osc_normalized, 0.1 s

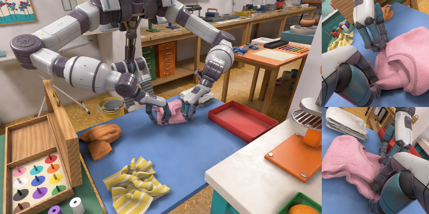R 604 -198 23, 3 7 -100, 46 88 7, 20, tips 21 38 153, 30 79 155, 6 77 154. L 667 -51 19, 0 -5 -100, -10 99 -5, 0, tips 23 -52 149, 29 -72 152, 6 -73 151. Base. Camera 1302 -621 585, -73 46 -51, 55 83 -5

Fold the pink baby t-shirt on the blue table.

[0.000, 0.000, 0.000, 0.000, 0.000, 0.000, 0.79, 0.000, 0.000, 0.000, 0.000, 0.000, 0.000, 0.000, -0.012, -0.001, 0.005, -0.002, 0.000, 0.000, 0.000, 0.000, 1.00, 0.000, 0.000, 0.000, 0.002, 0.007, -0.001, -0.002, 0.010, -0.001, 0.000, 0.000, 0.000]
